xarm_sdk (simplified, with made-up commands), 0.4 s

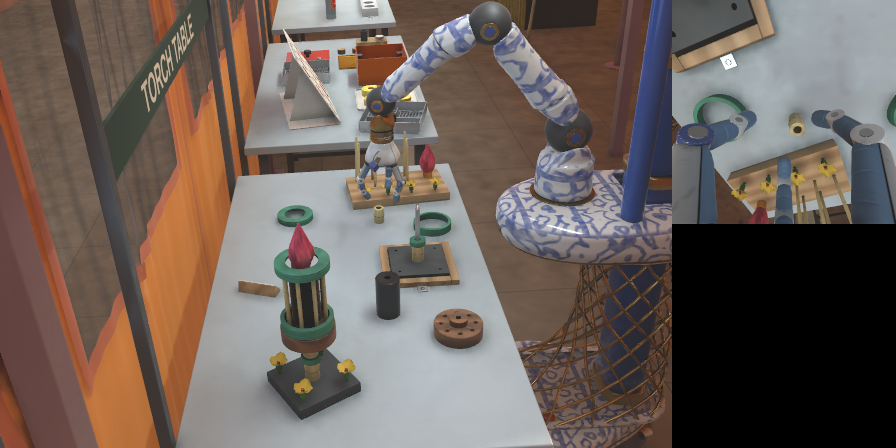R 509 -79 111, 0 0 -100, 67 -75 0, 72, tips 0 -44 146, 38 22 147, -38 22 147. Base. Camera 618 1648 985, 1 -87 -49, -100 2 -6
arm.set_servo_cartesian([509.2, -79.0, 110.8, -179.9, 0.1, 41.7])
arm.set_gripper_position(428)
arm.move_thumb(0.0, -43.5, 146.5)
arm.move_index(37.9, 21.7, 146.5)
arm.move_middle(-38.1, 22.2, 146.8)
base.move(0.0, 0.0, 0.0)

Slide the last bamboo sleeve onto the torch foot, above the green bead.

arm.set_servo_cartesian([520.7, -117.4, 86.2, -180.4, 0.2, 41.2])
arm.set_gripper_position(432)
arm.move_thumb(0.0, -43.4, 146.5)
arm.move_index(38.3, 21.4, 146.6)
arm.move_middle(-38.8, 22.2, 146.8)
